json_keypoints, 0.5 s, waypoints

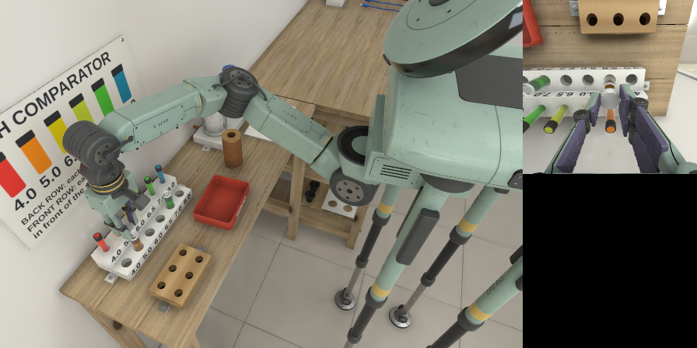R 709 269 122, 6 -1 -100, 14 99 0, 26. Base. Camera 289 616 767, 19 -65 -73, -96 -27 -1
{"arm": {"points": [701.4, 270.2, 242.2, 705.4, 246.6, 122.4, 712.1, 291.9, 122.5]}, "base": [0.0, 0.0, 0.000]}

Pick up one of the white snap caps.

{"arm": {"points": [701.2, 269.0, 235.7, 707.2, 258.6, 115.9, 710.1, 278.8, 116.0]}, "base": [0.1, 0.3, 0.000]}
